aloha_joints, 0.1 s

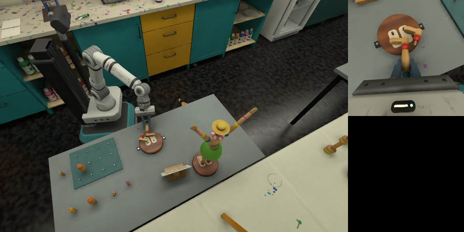R joints 41 13 94 -31 54 -118, 434 -445 753, 1 -56 -83, -100 -3 1, 22. Torso joints 55. Base. Camera 525 -1020 1662, 7 57 -82, 99 -11 1
[0.712, 0.224, 1.633, -0.541, 0.940, -2.065, 0.20, 0.055, 0.000, 0.000, 0.000]

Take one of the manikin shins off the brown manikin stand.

[0.722, 0.235, 1.621, -0.540, 0.934, -2.074, 0.00, 0.055, 0.000, 0.000, 0.000]
